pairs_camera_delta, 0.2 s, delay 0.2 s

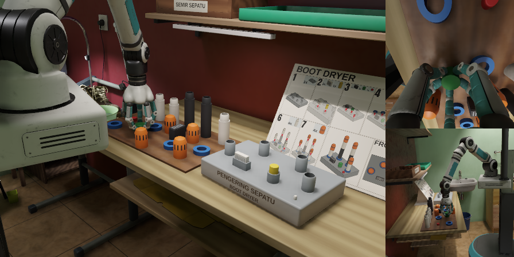R -184 -10 1235, -1 93 37, 98 9 -20, 33, tips 0 -21 147, 23 -7 146, 16 21 146, -15 21 146, -21 -7 146. Base. Camera 1254, 1 -93 -37

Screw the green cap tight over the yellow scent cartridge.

position x=+4 y=-3 z=-4 rotation rx=-0.1 ry=+0.0 rz=+0.0 grip=-15 thumb thumb_x=+0 thumb_y=+20 thumb_z=-11 index index_x=-26 index_y=+8 index_z=-16 middle middle_x=-17 middle_y=-22 middle_z=-16 ring ring_x=+17 ring_y=-23 ring_z=-16 little little_x=+23 little_y=+8 little_z=-14 | base forward=+0 left=+0 turn_left=+0.0
